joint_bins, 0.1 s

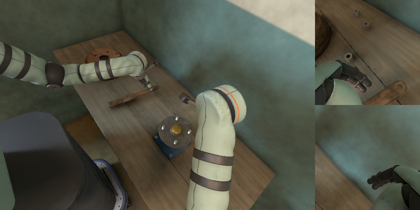R joints 40 35 -22 106 64 -112 74, 540 -202 224, 0 0 -100, 100 0 0, 81, tips 13 -10 103, 18 89 104, 3 90 105. L joints 35 9 -21 78 36 -109 154, 554 136 57, 31 -44 -84, -15 -90 42, 48, tips 12 -9 104, 18 -69 105, 3 -70 105. Torso joints 298. Base. Camera 234 -257 632, 41 40 -82, 78 -61 10

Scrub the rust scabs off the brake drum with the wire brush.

128 128 128 128 128 128 128 255 128 128 128 128 128 128 128 128 128 127 131 130 135 138 122 115 152 128 128 128 128 128 128 128 128 128 128 128 128 128
